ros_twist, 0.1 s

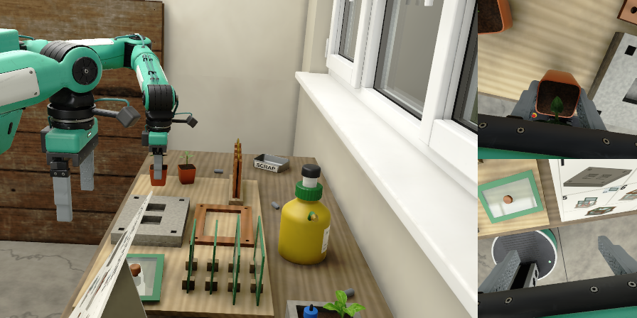R 440 -373 243, 0 0 -100, 0 -100 0, 110. L 495 176 86, 0 0 -100, 9 -100 0, 50. Base. Camera 668 -1088 567, 4 95 -32, 100 -2 6

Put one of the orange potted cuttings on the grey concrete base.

right_twist: {linear: {x: 0.004, y: -0.003, z: -0.003}, angular: {x: 0.00, y: 0.00, z: 0.00}}
right_gripper: {position: 0.110}
left_twist: {linear: {x: 0.016, y: -0.215, z: 0.043}, angular: {x: 0.00, y: 0.00, z: -0.09}}
left_gripper: {position: 0.048}
cmd_vel: {linear: {x: 0.000, y: 0.000}, angular: {z: 0.00}}
